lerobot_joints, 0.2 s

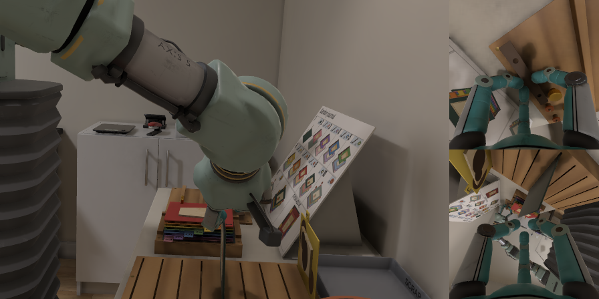R joints 97 60 -124 88 -37 58 -23, 504 -247 968, 7 80 -60, -100 8 0, 16, tips 0 -16 146, 14 8 146, -13 8 146. L joints 80 26 -105 62 -112 81 -170, 605 218 819, 0 0 -100, -100 8 0, 14, tips 0 22 133, 5 -7 132, -12 -7 130. Torso joints 401. Base. Camera 414 -905 1168, 12 98 -18, 99 -11 6
{"right_j1.pos": 97.4, "right_j2.pos": 59.7, "right_j3.pos": -123.6, "right_j4.pos": 88.4, "right_j5.pos": -37.0, "right_j6.pos": 58.3, "right_j7.pos": -22.7, "right_grip.pos": 11, "right_thumb_x.pos": 0.0, "right_thumb_y.pos": -16.2, "right_thumb_z.pos": 146.3, "right_index_x.pos": 14.2, "right_index_y.pos": 8.2, "right_index_z.pos": 146.3, "right_middle_x.pos": -13.5, "right_middle_y.pos": 8.2, "right_middle_z.pos": 146.1, "left_j1.pos": 80.2, "left_j2.pos": 26.3, "left_j3.pos": -105.3, "left_j4.pos": 62.3, "left_j5.pos": -111.7, "left_j6.pos": 80.6, "left_j7.pos": -170.5, "left_grip.pos": 10, "left_thumb_x.pos": 0.0, "left_thumb_y.pos": 22.2, "left_thumb_z.pos": 133.0, "left_index_x.pos": 5.0, "left_index_y.pos": -7.2, "left_index_z.pos": 131.7, "left_middle_x.pos": -11.8, "left_middle_y.pos": -7.3, "left_middle_z.pos": 129.9, "t1.pos": 400.9, "forward.pos": 0.0, "left.pos": 0.0, "turn_left.pos": 0.0}

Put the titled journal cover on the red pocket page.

{"right_j1.pos": 97.4, "right_j2.pos": 59.7, "right_j3.pos": -123.6, "right_j4.pos": 88.5, "right_j5.pos": -37.0, "right_j6.pos": 58.3, "right_j7.pos": -22.7, "right_grip.pos": 12, "right_thumb_x.pos": 0.0, "right_thumb_y.pos": -16.9, "right_thumb_z.pos": 145.9, "right_index_x.pos": 13.8, "right_index_y.pos": 8.3, "right_index_z.pos": 146.5, "right_middle_x.pos": -13.4, "right_middle_y.pos": 8.4, "right_middle_z.pos": 146.1, "left_j1.pos": 82.8, "left_j2.pos": 27.3, "left_j3.pos": -105.1, "left_j4.pos": 64.8, "left_j5.pos": -111.3, "left_j6.pos": 83.5, "left_j7.pos": -166.2, "left_grip.pos": 0, "left_thumb_x.pos": 0.0, "left_thumb_y.pos": 17.9, "left_thumb_z.pos": 130.9, "left_index_x.pos": 2.8, "left_index_y.pos": -2.0, "left_index_z.pos": 128.7, "left_middle_x.pos": -11.5, "left_middle_y.pos": -6.8, "left_middle_z.pos": 129.6, "t1.pos": 400.9, "forward.pos": -0.2, "left.pos": -0.1, "turn_left.pos": 0.0}
